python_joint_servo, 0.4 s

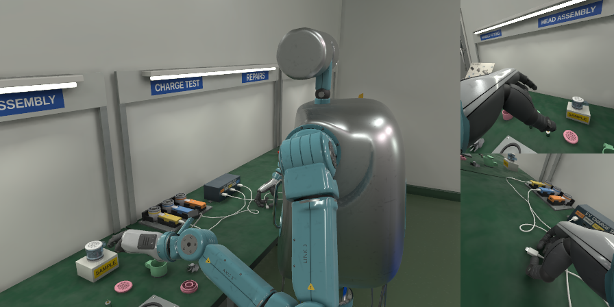R joints -6 44 23 67 88 -73 -58, 320 -509 -4, -12 32 -94, 94 35 0, 10, tips 17 29 106, 18 65 108, 6 43 74. L joints -12 31 1 132 3 -40 74, 469 277 207, 65 -44 -62, -74 -55 -39, 57, tips 15 3 125, 15 -96 125, 7 -44 74. Torso joints 361. Base. Camera -34 907 656, 34 -90 -26, -94 -34 -2
right.servo_j([-0.107, 0.761, 0.405, 1.163, 1.532, -1.280, -1.011])
right.gripper.move(0.010)
right.move_thumb(0.017, 0.029, 0.106)
right.move_index(0.018, 0.065, 0.108)
right.move_middle(0.006, 0.043, 0.074)
left.servo_j([-0.205, 0.543, 0.023, 2.299, 0.049, -0.694, 1.285])
left.gripper.move(0.057)
left.move_thumb(0.015, 0.003, 0.125)
left.move_index(0.015, -0.096, 0.125)
left.move_middle(0.007, -0.044, 0.074)
torso.move(0.361)
base.move(0.000, 0.000, 0.000)

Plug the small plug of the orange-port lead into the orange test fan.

right.servo_j([-0.097, 0.758, 0.398, 1.147, 1.529, -1.277, -1.022])
right.gripper.move(0.004)
right.move_thumb(0.018, 0.033, 0.107)
right.move_index(0.018, 0.061, 0.108)
left.servo_j([-0.202, 0.542, 0.021, 2.299, 0.048, -0.696, 1.285])
left.move_middle(0.007, -0.044, 0.075)
